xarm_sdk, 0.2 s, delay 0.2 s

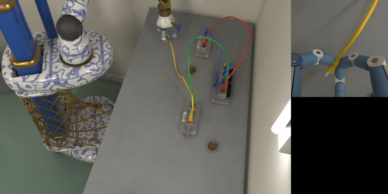R 516 86 53, 10 -17 -98, -99 -9 -9, 5, tips 0 -18 132, 5 4 132, -6 4 131. Base. Camera 243 -1046 1174, 8 57 -82, 99 -14 0
arm.set_servo_cartesian([516.3, 86.0, 52.7, -174.7, -10.1, -86.0])
arm.set_gripper_position(33)
arm.move_thumb(0.0, -18.4, 132.3)
arm.move_index(5.0, 3.8, 131.7)
arm.move_middle(-6.0, 4.5, 131.3)
base.move(0.0, 0.0, 0.0)

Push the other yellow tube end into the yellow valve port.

arm.set_servo_cartesian([571.8, 14.5, 76.1, -165.6, -34.3, -73.2])
arm.set_gripper_position(20)
arm.move_thumb(0.0, -2.4, 122.4)
arm.move_index(-13.0, -7.3, 114.7)
arm.move_middle(11.0, -6.6, 115.3)
base.move(-0.1, -0.1, 0.0)
